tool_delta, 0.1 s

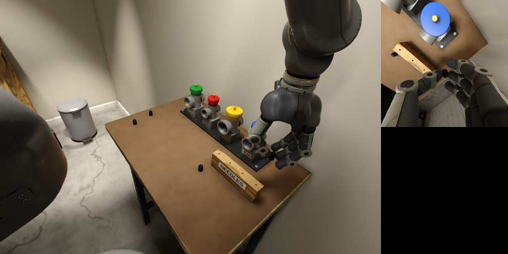R 216 332 336, 4 100 0, 99 -4 -16, 11, tips 0 -17 175, 30 13 177, 0 18 178, -30 13 177. Camera 458, 2 61 79, 100 -3 0

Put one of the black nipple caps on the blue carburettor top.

R536494462499501463489t500503499i500500500m500496499r500500500
